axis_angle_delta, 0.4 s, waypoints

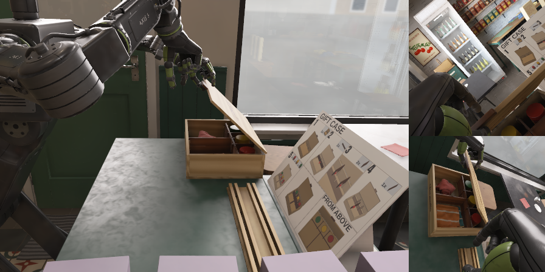R 423 -116 1171, -1 0 -100, 57 82 0, 17, tips 15 24 124, 15 69 125, 6 43 74, -10 40 66, -21 39 59. L 532 198 1091, 45 -13 -88, -85 25 -47, 12, tips 15 -27 124, 15 -66 125, 6 -43 74, -10 -40 66, -22 -39 59. Base. Camera 423 -901 1347, 9 92 -38, 100 -8 4

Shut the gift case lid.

right position: 0.0 0.0 0.0; gripper: 1.7; thumb: 0.0 0.1 0.0; index: 0.0 0.0 0.0; middle: 0.0 0.0 0.0; ring: 0.0 0.0 0.0; little: 0.0 0.0 0.0
left position: -2.2 0.1 -2.8; rotation: -0.32 -0.95 -0.02 3.3; gripper: 1.1; thumb: 0.0 -0.1 0.0; index: 0.0 0.0 0.0; middle: 0.0 0.0 0.0; ring: 0.0 0.0 0.0; little: 0.0 0.0 0.0
base: 0.0 0.0 0.0
